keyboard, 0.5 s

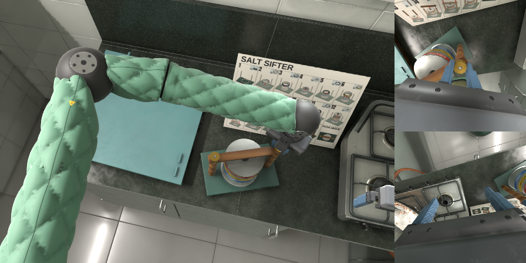R 465 785 109, 0 100 0, -97 0 24, 110. L 251 879 305, 0 100 0, 80 0 -60, 27. Camera 1088, 0 93 38, 100 0 0

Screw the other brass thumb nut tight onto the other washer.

L> w1 e45 z12
